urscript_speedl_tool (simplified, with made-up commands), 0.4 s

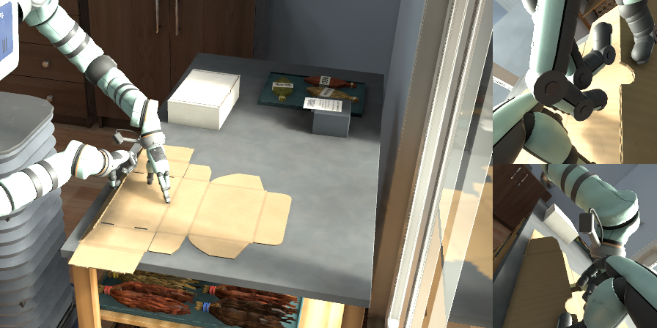R -260 924 1452, 22 93 30, 54 -37 76, 26, tips 14 13 90, 13 67 91, 5 37 62. L -182 971 1467, 0 100 0, -55 0 83, 61, tips 13 11 103, 13 -90 103, 5 -36 63. Base. Camera 982, 2 51 86, 100 -4 0

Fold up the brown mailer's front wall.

right: speedl(in_tool([-0.037, -0.003, 0.039, 0.01, 0.02, -0.05]), a=5)
right: rq_move(173)
right: set_thumb([-0.002, 0.003, -0.001])
right: set_index([0.000, 0.000, 0.000])
right: set_middle([0.000, 0.000, 0.000])
left: speedl(in_tool([0.002, 0.001, -0.001, 0.00, 0.00, 0.00]), a=5)
left: rq_move(114)
left: set_thumb([0.000, 0.000, 0.000])
left: set_index([0.000, 0.014, 0.004])
left: set_middle([0.000, 0.000, 0.000])
set_base([0.000, 0.000, 0.000])
